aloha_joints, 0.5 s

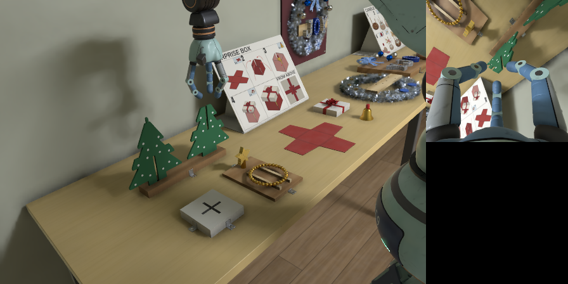R joints 33 31 83 5 58 -11, 471 -309 1011, 3 -1 -100, 91 -42 3, 39, tips 0 -28 147, 24 14 147, -24 14 147. Torso joints 282. Base. Camera 273 562 1309, 20 -87 -46, -98 -18 -10
[0.581, 0.541, 1.444, 0.091, 1.017, -0.184, 0.28, 0.000, -0.028, 0.147, 0.024, 0.014, 0.147, -0.024, 0.014, 0.147, 0.282, 0.000, 0.000, 0.000]

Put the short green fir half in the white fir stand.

[0.605, 0.635, 1.356, 0.085, 1.008, -0.004, 0.28, 0.000, -0.028, 0.147, 0.024, 0.014, 0.147, -0.024, 0.014, 0.147, 0.282, 0.000, 0.000, 0.000]
